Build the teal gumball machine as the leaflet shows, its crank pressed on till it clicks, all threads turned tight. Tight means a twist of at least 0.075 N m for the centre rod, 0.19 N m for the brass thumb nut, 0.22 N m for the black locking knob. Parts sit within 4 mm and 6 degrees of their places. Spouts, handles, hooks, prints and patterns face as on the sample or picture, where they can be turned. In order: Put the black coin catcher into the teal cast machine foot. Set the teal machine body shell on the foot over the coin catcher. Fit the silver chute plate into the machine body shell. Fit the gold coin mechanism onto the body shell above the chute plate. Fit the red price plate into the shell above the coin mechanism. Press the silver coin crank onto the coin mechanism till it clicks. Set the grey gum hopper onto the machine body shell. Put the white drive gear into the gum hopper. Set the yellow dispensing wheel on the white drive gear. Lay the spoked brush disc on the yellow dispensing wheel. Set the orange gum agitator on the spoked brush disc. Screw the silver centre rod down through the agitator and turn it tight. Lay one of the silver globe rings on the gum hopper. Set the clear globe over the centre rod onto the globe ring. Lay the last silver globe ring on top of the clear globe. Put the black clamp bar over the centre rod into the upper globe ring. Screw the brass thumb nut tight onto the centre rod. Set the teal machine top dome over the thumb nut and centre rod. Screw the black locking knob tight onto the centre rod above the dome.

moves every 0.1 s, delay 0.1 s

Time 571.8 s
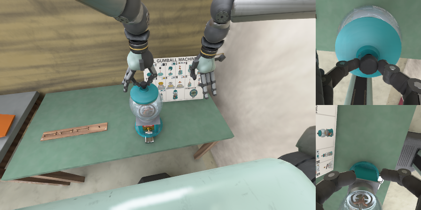C553 R550596354500600500540500408032t500474629i523598633m500524631r477600632e600504304 L485584342500600500600500502023t500521645i523416643m500481646r477422645e453478273

L499501499500545499500
L499501499500544499500
L499501499500545500500
L499501499500545500500
L499501499500544499500
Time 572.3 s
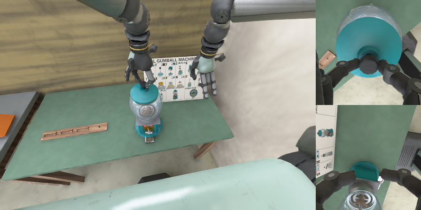C553 R549596354500600500540500408032t500474629i523598633m500524631r477600632e600504304 L485584342500600500566500425023t500522645i523416643m500481646r477422645e453478273

L499501499500545499500
L499501499500546500500
L499501499500535500500
L499501499500516500500
hold
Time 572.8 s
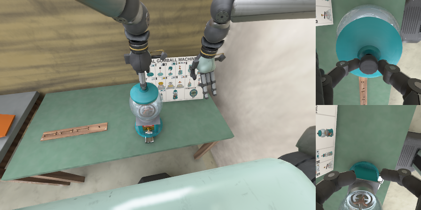C553 R549596354500600500540500408032t500474629i523598633m500524631r477600632e600504304 L485584342500600500507500400023t500522645i523416643m500481646r477422645e453478273

hold
L498501499500498500500t500489496i500496498m500518493e494502505
L498501499500496500500t500496499i500499499m500506498e491503506
L498501499500492500500t500501500i500501500m500499500e491503506
L498501498500486500500i500501501
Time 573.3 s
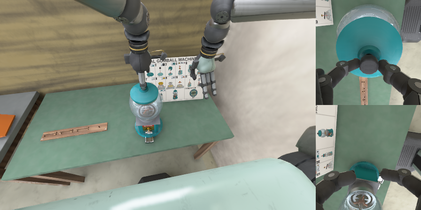C553 R549596354500600500540500408032t500474629i523598633m500524631r477600632e600504304 L485584342500600500513500401025t500523645i523416643m500480646r477422645e450479274

L498501498500478500500t500501500i500503502m500499500
L499501499500471500500e487506509
L500500499500461500500t500503500i500497498m500497500r500495498e481510514
L500500499500454500500t500507500i500490494m500492500r500489494e479514517
L500501499500451501500t500508500i500491494r500483490
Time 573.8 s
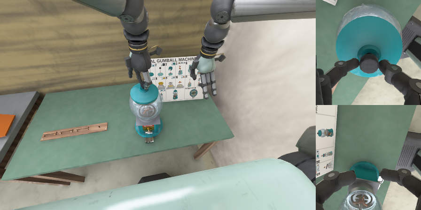C553 R550596354500600500540500408032t500474629i523598633m500524631r477600632e600504304 L485584342501600499569499428032t500526645i523414642m500477647r477418644e441483280

L500501499501450501500t500505500i500487491m500495500r500484489
L501500498501449501500t500502500i500488491r500488492
L500500498500450500500i500491493r500491493
L500500499500449500500t500499500i500494495r500494495
L500501499500450500500
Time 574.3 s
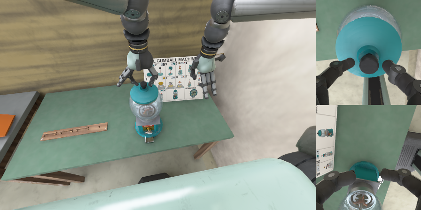C553 R550596354500600500540500408032t500474629i523598633m500524631r477600632e600504304 L485584342500600499599500516041t500531645i523400631m500472647r477399631e436488286

L500501499501451501500i500498498
L500500499501451501500r500497498
L500500499500451500500
L499501499500451500500i500498498r500498498e496508506
L500501499500450500500i500497497r500499499
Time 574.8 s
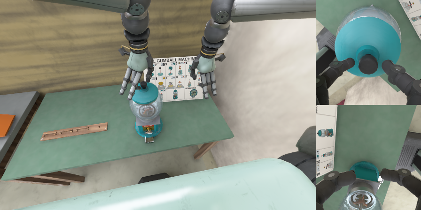C553 R550596354500600500540500408032t500474629i523598633m500524631r477600632e600504304 L485584342500600500545500589041t500530645i523400631m500472647r477398629e432494290

L500500498500449500500
L500500498500449501500e499505504
L499501499500449501500e501500501
L500501499501450500500e501499500
L500501499501453500500e500501500
